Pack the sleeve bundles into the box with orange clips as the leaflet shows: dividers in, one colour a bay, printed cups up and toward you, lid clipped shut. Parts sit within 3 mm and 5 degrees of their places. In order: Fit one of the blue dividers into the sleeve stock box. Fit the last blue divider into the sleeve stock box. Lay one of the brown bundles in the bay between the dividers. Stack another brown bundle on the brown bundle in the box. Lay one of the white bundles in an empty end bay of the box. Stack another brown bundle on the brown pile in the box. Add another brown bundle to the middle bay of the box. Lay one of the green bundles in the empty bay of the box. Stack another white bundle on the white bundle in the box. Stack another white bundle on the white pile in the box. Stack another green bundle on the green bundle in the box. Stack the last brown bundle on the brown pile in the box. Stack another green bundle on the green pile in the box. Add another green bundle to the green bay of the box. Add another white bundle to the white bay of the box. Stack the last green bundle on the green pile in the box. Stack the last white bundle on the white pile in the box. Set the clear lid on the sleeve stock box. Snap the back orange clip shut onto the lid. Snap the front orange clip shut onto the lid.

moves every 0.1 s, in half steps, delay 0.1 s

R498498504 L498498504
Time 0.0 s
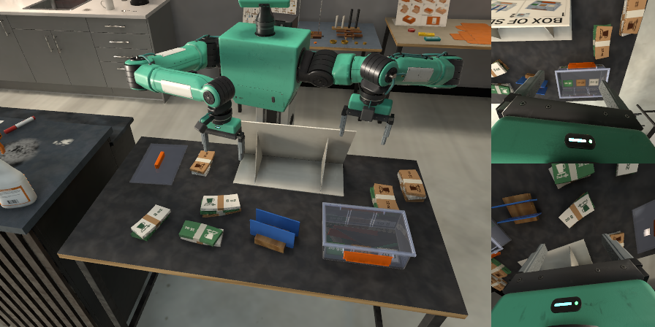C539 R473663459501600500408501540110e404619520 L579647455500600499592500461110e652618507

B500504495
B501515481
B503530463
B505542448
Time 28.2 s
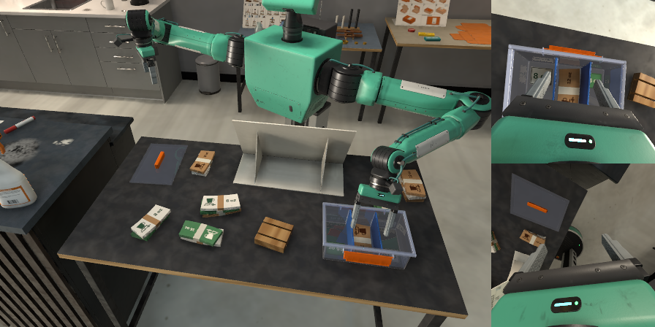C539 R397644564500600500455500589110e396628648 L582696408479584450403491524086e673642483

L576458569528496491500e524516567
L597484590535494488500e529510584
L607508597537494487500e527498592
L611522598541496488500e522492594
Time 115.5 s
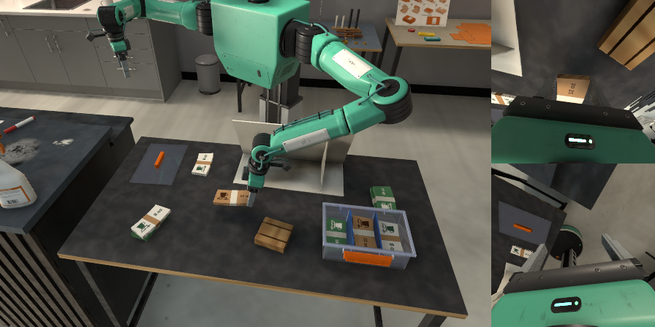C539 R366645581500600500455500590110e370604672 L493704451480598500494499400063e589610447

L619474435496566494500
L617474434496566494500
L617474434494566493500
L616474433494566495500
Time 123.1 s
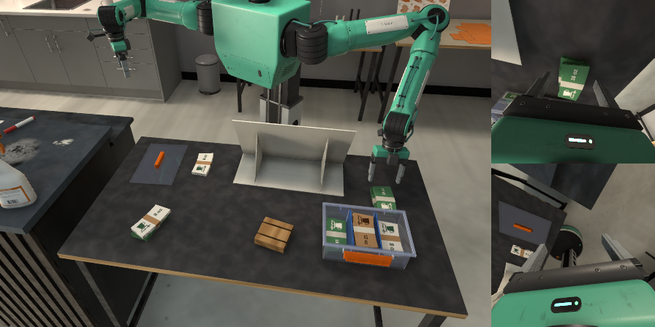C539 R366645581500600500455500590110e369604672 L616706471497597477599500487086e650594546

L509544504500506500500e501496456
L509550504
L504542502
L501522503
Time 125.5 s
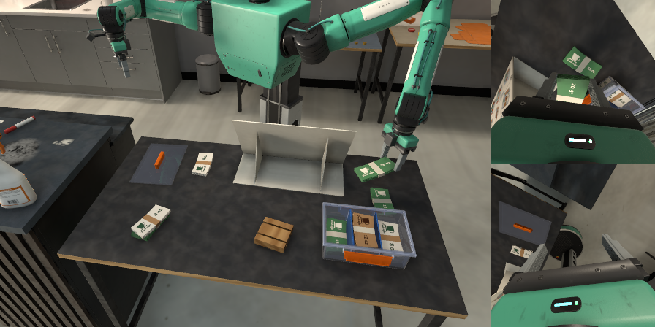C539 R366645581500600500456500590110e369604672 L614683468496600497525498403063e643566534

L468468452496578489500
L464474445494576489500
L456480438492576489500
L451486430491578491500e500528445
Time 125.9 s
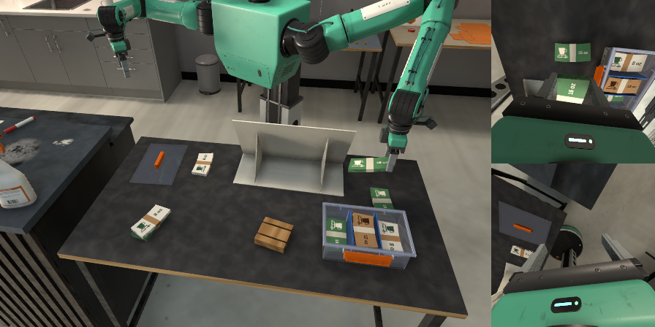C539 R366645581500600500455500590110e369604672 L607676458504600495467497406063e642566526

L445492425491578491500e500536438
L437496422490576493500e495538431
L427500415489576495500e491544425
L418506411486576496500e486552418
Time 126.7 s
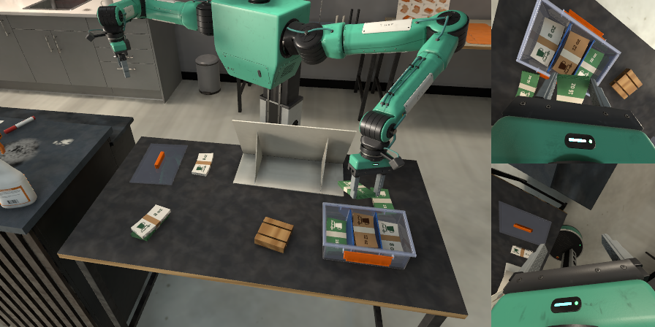C539 R366645581500600500455500590110e369604672 L576677421497598478401495490063e638586494

L434522443492536503500
L455514463495522502500
L480506486497510501500
L496500498
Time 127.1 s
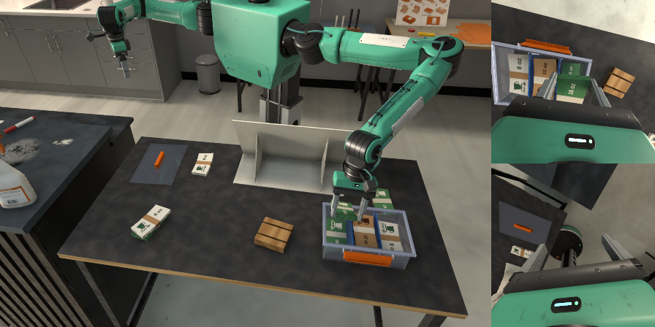C539 R366645580500600500455500590110e370604672 L561682407490596475402494518063e631597481

hold
hold
L499524502
L500550500500498500500
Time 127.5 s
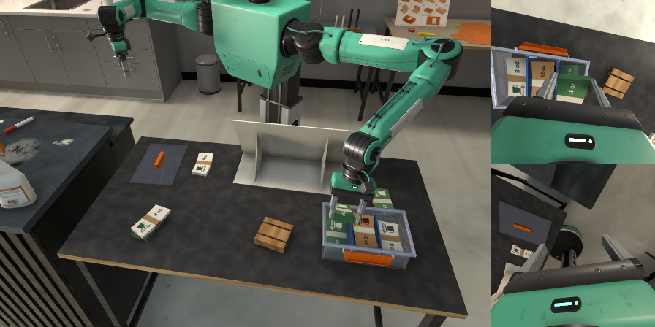C539 R366645581500600500456500590110e370604672 L561683407489596475402494520063e631598480

L502566501
L501566503
L501550503
L501528503
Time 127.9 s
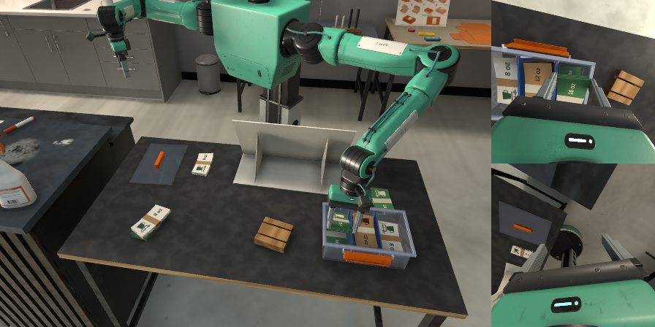C539 R366645581500600500456500590110e370604672 L560694407489596475402494519063e628601477

L501510503
hold
hold
hold
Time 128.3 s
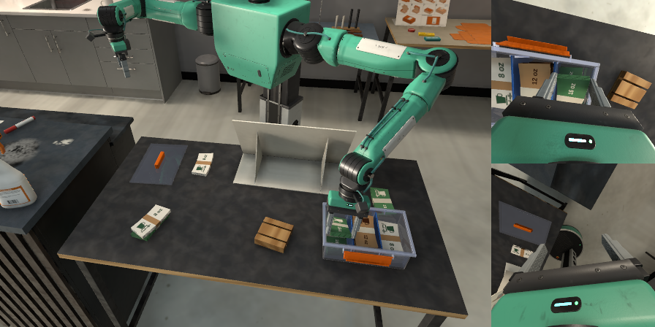C539 R366645581500600500455500590110e370604672 L560700407490596475402494519063e628603476

L501498503500500500523
hold
hold
hold
hold
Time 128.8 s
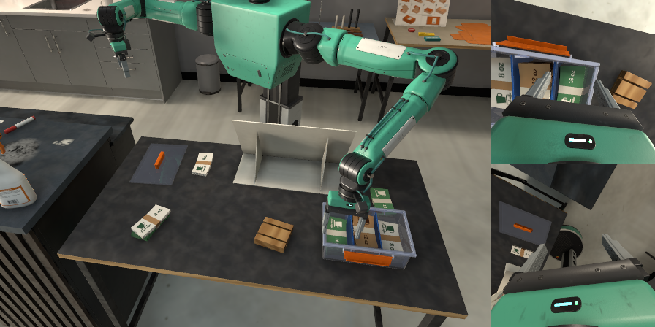C539 R366645581500600500456500590110e370604672 L560700407490596475402495519086e628603476

hold
L502498510508500497460
L502498519516498494460
L503496526525498490460
L502494528528500487460
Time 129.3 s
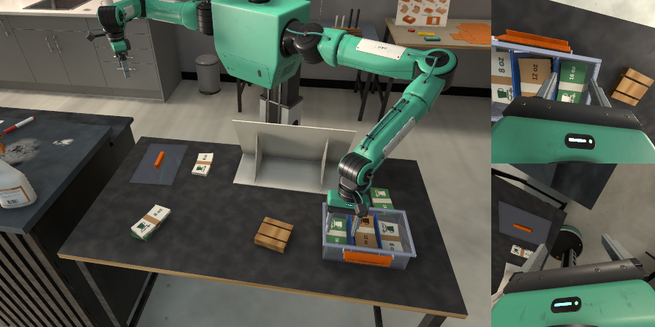C539 R366645581500600500455500590110e370604672 L561700409492598480402495518063e627603475

L502494523525500490474
L502496519519500493500
L503496512509500495500
hold
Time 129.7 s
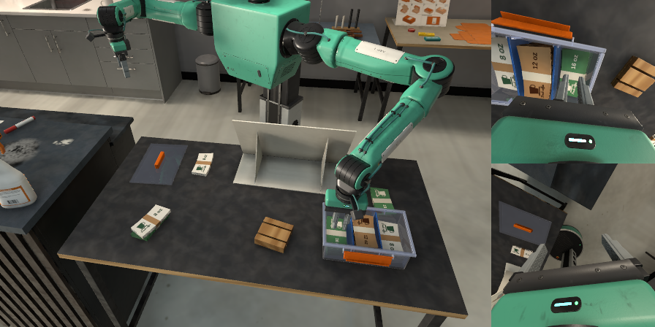C539 R366645581500600500455500590110e370604672 L561699414499600499402499517018e625607472

hold
hold
L499524502
L500548500502500501500
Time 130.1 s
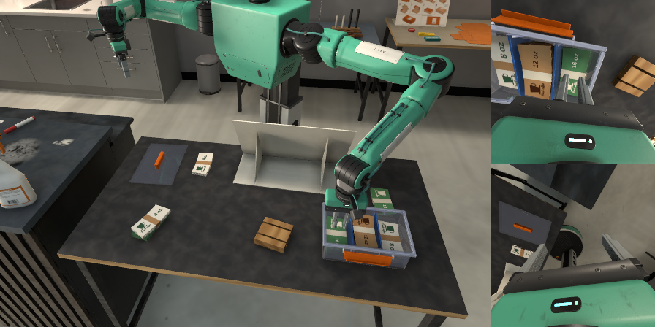C539 R366645581500600500455500590110e370604672 L561699414500600499401500517018e625607472

L502552501
L502542501
L501530503
L500518504
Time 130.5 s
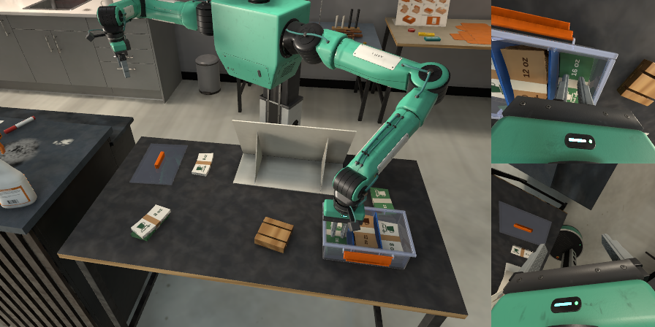C539 R366645581500600500455500590110e370604672 L561710414500600500402500517018e622611470

L502508505
L501502507
L503502508
L503504508
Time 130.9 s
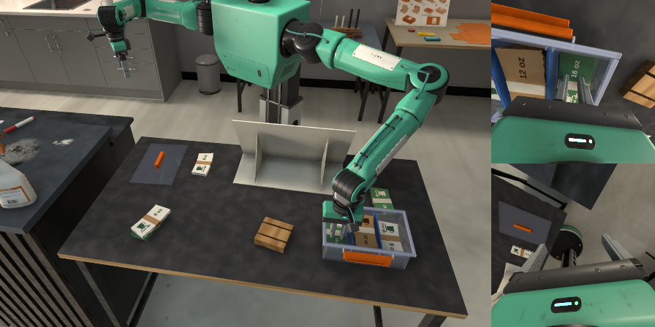C539 R366645581500600500455500590110e370604672 L561711414500600500402500517019e622611469

L502502510
L503502512
L504502511
L503502508
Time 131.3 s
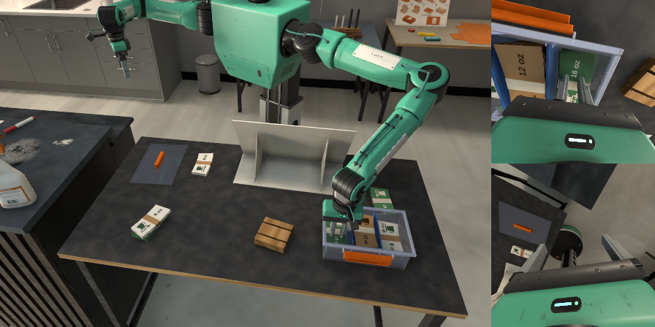C539 R366645581500600500456500590110e370604672 L561711415500600500401500517018e622611470

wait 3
L501502503
L500502500
L501502498
L500502496500500500500
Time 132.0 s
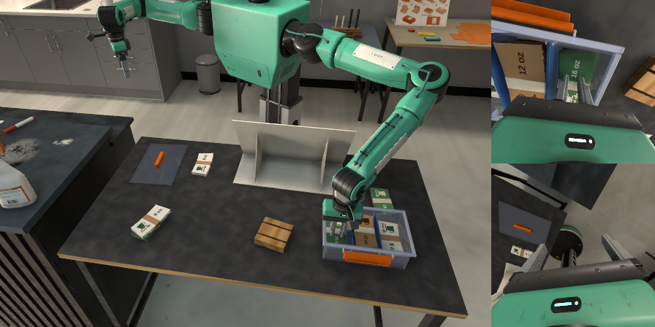C539 R366645581500600500455500590110e370604672 L561711416500600500401500517018e622611470

hold
hold
hold
L502502496
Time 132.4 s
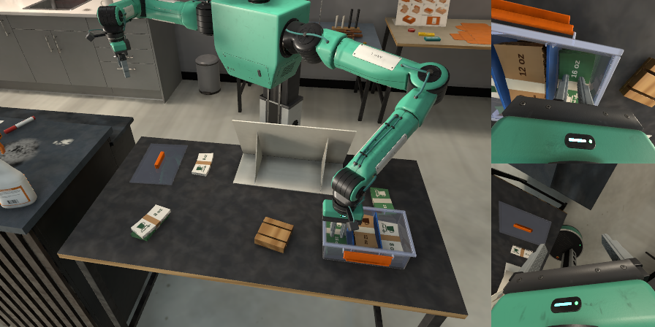C539 R366645581500600500455500590110e370604672 L561711415500600500401500517018e622611470

L501502494
hold
hold
hold
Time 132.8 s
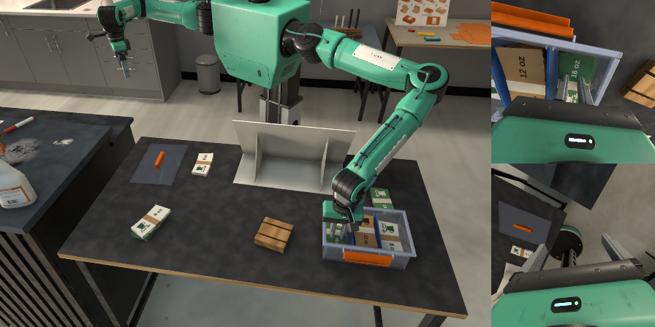C539 R366645581500600500455500590110e370604672 L561711414500600500401500517018e622611469

hold
L501502503
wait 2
L501478503
L501448503
L503410504500496500500
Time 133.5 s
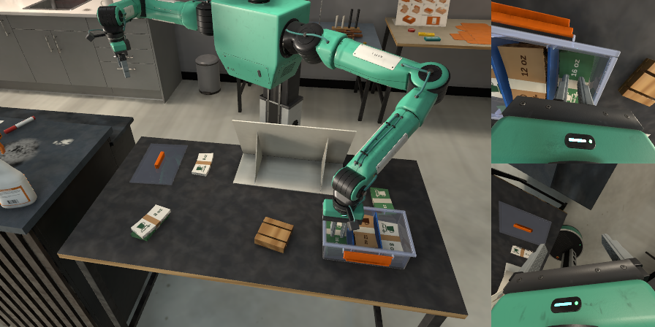C539 R366645581500600500456500590110e370604672 L561708414500600500401500517018e622611470

L504392506500494500500
L504422506
hold
hold
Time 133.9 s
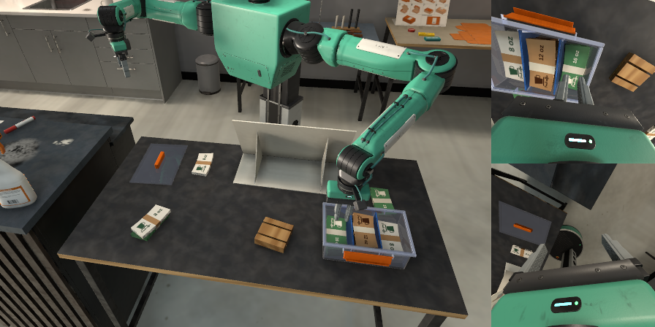C539 R366645581500600500455500590110e370604672 L562692415500600499401500515018e626604474

hold
hold
hold
L518458522502472501540
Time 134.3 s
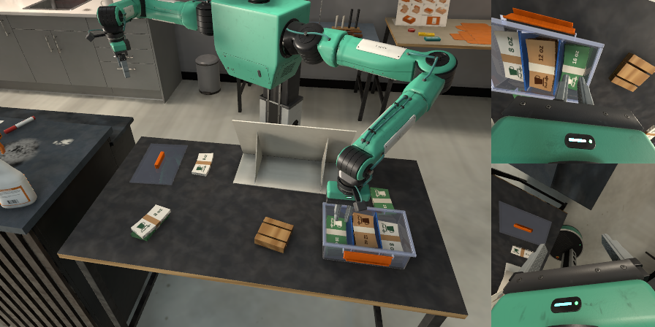C539 R366645581500600500455500590110e370604672 L562692415500600500401500515018e626604474

L536426541504442500540e533460542
L544438552506426501540
L545472554506422501540
L547496551506420501540
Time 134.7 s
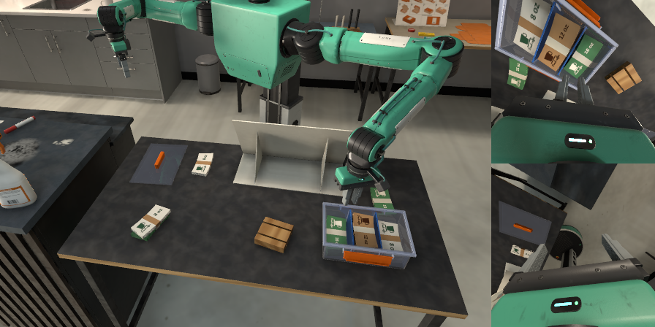C539 R366645581500600500455500590110e370604672 L569681423499600503404499472021e632597482

L546508548505420503540
L547512551505420503532
L546512553505420504500
L546512553505422504500e518466551
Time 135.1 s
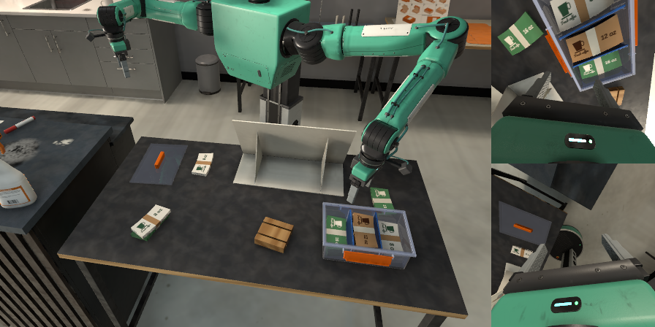C539 R366645581500600500456500590110e370604672 L579683434495600504436500423086e637587492

L544514552505422504500
L545514550502420505500
L546514548502420505500
L546512548502420505500
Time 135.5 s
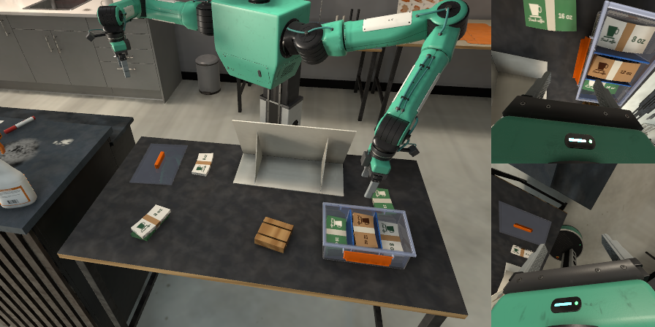C539 R366645581500600500455500590110e370604672 L588686444488599501490500400086e640579503

L546512548500422504500e506466549
L546512548498422504500e504468548
L547514546497420505500e501468545
L549514547497420505500e496468536
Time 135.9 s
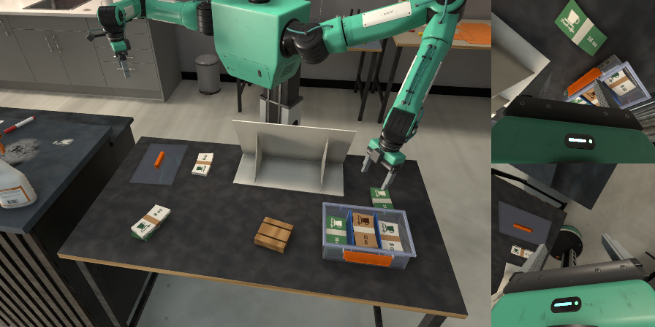C539 R366645581500600500456500590110e369604672 L598689454486599492547500412086e641571514

L549516547498420504500e496470531
L549522547496420503500e497480525
L549532547496422503500e506502529
L548552544497426501500e525540541
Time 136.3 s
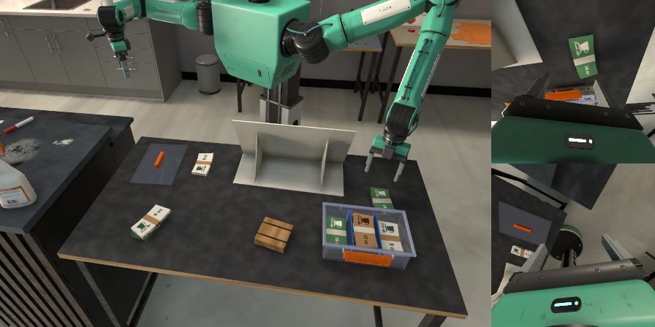C539 R366645581500600500456500590110e369604672 L608694464491598482589500454086e641565521

L543568540497434501500e535576547
L527566526497458501500
L512552512498480499500
L503530504
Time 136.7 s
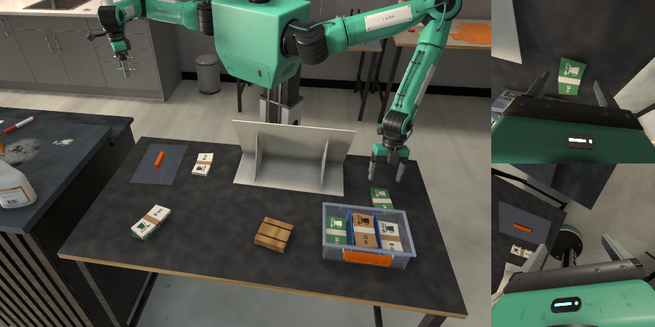C539 R366645581500600500455500590110e369604672 L616706471497597478599501490086e646577530

hold
hold
hold
hold
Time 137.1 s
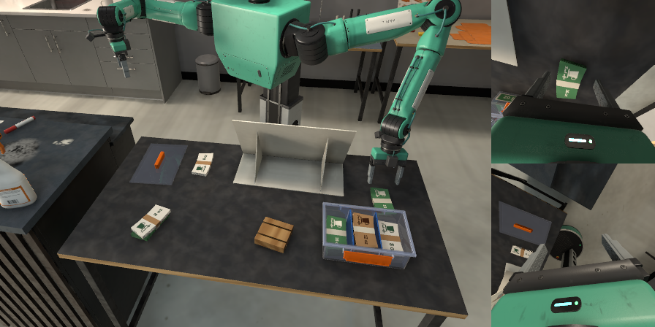C539 R366645581500600500456500590110e369604672 L616709471499597478600500493086e647581530

hold
L502500501
L503500499
hold
hold
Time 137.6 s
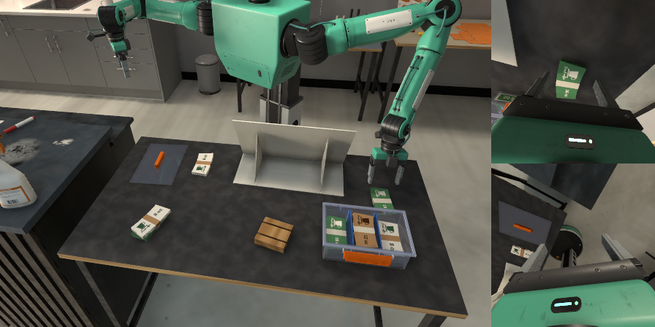C539 R366645581500600500455500590110e369604672 L616710471499597478600500493086e647581530

hold
L497524505
L494550508500502500500
L496554505
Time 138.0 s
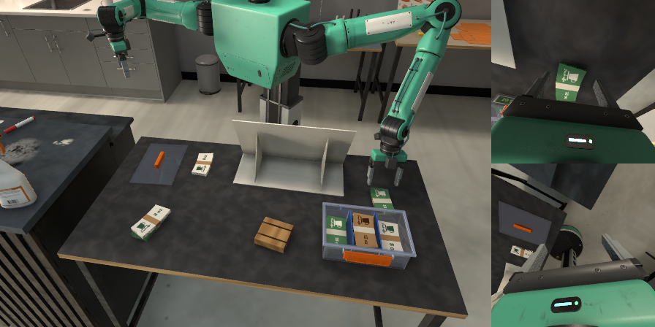C539 R366645581500600500455500590110e369604672 L616713472499597478600500493086e648583529

L499542502
L499522502
L499506502
hold
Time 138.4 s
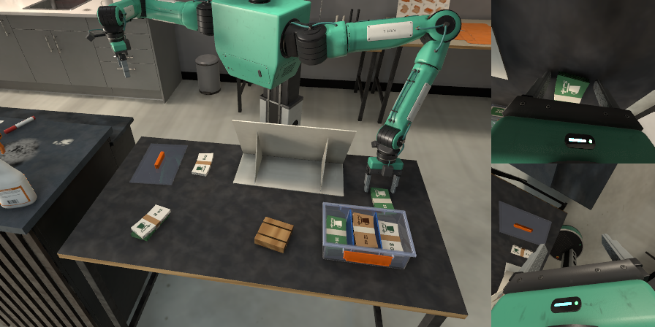C539 R366645581500600500455500590110e369604672 L615721472498597478600500492086e649591526

hold
L502498501499500502470
hold
hold
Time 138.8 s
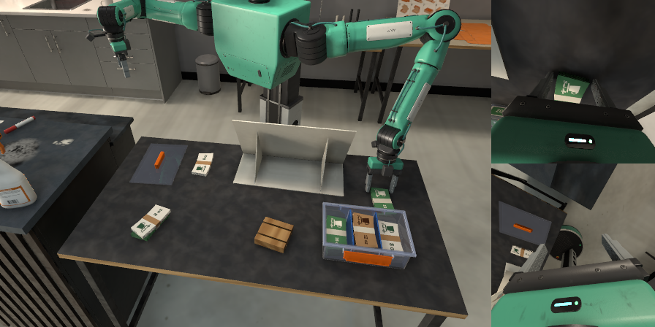C539 R366645581500600500455500590110e369604672 L615721472498597477600500492066e649591526

hold
L501496503
L506480507503502499500
L509456513504502500504e492452507
L511424519506502501500
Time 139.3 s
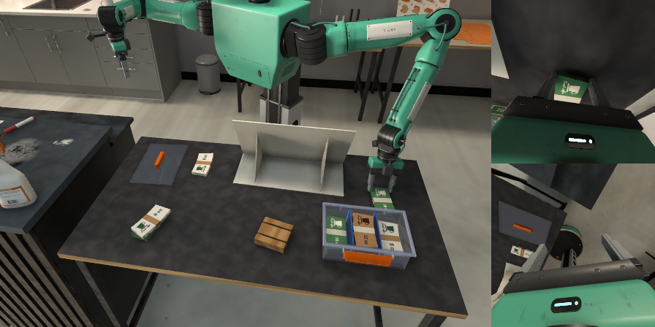C539 R366645581500600500455500590110e369604672 L615720472498597478600500492063e649589526

L508400517511502501500
L488390497513502500500e458384485
L464392472513502500500e464414492
L443404451513502501500e476452489
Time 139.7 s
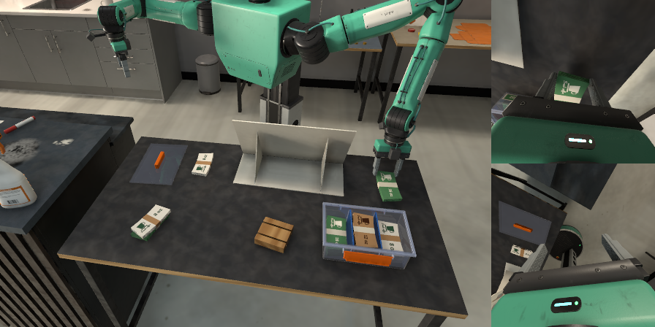C539 R366645581500600500455500590110e369604672 L616700474498599486600501490063e642567526

L431422439511502501500e489484477
L422436430511504501500
L417448423508504502500
L414460420508502502500
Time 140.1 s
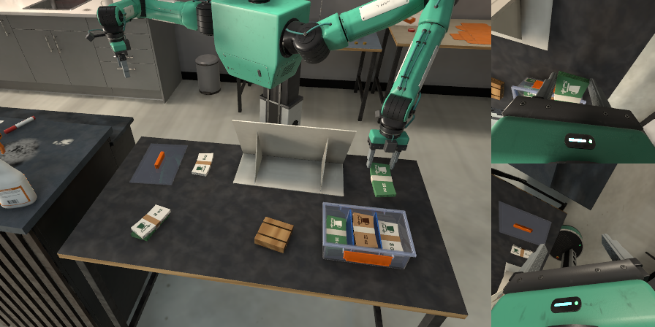C539 R366645581500600500456500590110e369604672 L602682462498600494599502488063e639562520

L411470421511502501500
L409488422513502500500e490574398
L410506424515502501500
L415528431515504501500
